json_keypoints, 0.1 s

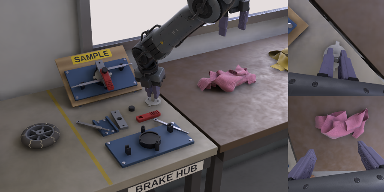R 552 -26 237, 0 0 -100, 28 -96 0, 94. L 548 284 35, 23 -25 -94, -73 -68 0, 16. Base. Camera -606 781 759, 80 -32 -50, -37 -93 0
{"right": {"points": [552.2, -26.1, 357.0, 536.7, 29.1, 237.2, 568.2, -80.4, 236.9]}, "left": {"points": [520.3, 314.0, 148.2, 535.3, 271.7, 35.5, 561.5, 296.3, 35.4]}, "base": [0.0, 0.0, 0.000]}

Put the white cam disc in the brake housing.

{"left": {"points": [520.3, 313.8, 148.5, 541.1, 276.9, 35.7, 555.7, 290.6, 35.7]}, "base": [0.0, 0.2, 0.000]}
